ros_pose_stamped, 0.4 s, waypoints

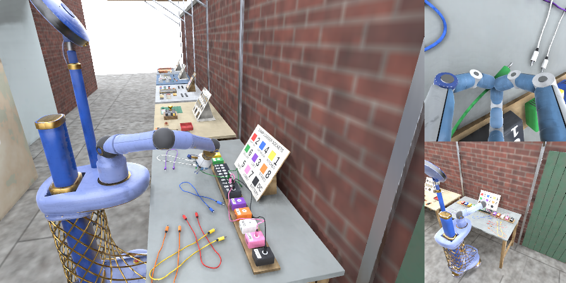R 508 120 894, -25 53 -81, 60 74 29, 1, tips 0 -9 132, 6 4 129, -8 7 133. Base. Camera 344 -1199 1618, 17 91 -38, 98 -19 -2
pose: {position: {x: 0.5080, y: 0.1196, z: 0.8940}, orientation: {x: -0.281, y: -0.909, z: -0.225, w: 0.208}}
gripper: {position: 0.0014}
thumb: {thumb_x: 0.0000, thumb_y: -0.0088, thumb_z: 0.1323}
index: {index_x: 0.0062, index_y: 0.0036, index_z: 0.1291}
middle: {middle_x: -0.0076, middle_y: 0.0069, middle_z: 0.1328}
base: {forward: 0.0000, left: 0.0000, turn_left: 0.000}

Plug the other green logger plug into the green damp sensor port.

pose: {position: {x: 0.5054, y: 0.1225, z: 0.9059}, orientation: {x: -0.275, y: -0.916, z: -0.221, w: 0.191}}
gripper: {position: 0.0000}
thumb: {thumb_x: 0.0000, thumb_y: 0.0004, thumb_z: 0.1263}
index: {index_x: -0.0011, index_y: -0.0004, index_z: 0.1242}
middle: {middle_x: 0.0046, middle_y: -0.0030, middle_z: 0.1230}
base: {forward: 0.0000, left: 0.0002, turn_left: 0.000}
